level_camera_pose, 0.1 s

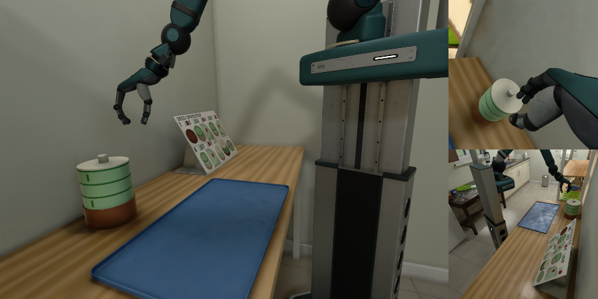R -244 40 615, -7 100 0, -100 -7 1, 31, tips 15 24 124, 24 70 125, 7 70 125. Base. Camera 327, -1 22 98, 100 5 0
R439510404493600500400493501031t500500500i500500500m500500500 B500500500

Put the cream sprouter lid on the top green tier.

R441511404493600500400493501031i500501500
